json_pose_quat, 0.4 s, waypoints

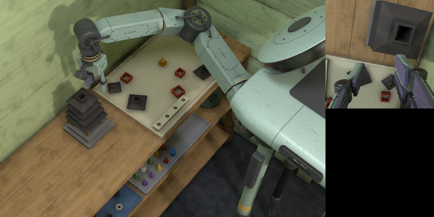R 712 250 984, 1 0 -100, 95 30 1, 43. Base. Camera -179 793 2247, 42 -41 -81, -70 -71 -1
{"arm": {"position": [0.712, 0.250, 0.984], "rotation": [0.004, 0.591, 0.807, 0.002], "gripper": 0.043}, "base": [0.000, 0.000, 0.000]}

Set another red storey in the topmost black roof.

{"arm": {"position": [0.669, 0.133, 0.943], "rotation": [0.001, 0.388, 0.922, -0.002], "gripper": 0.058}}
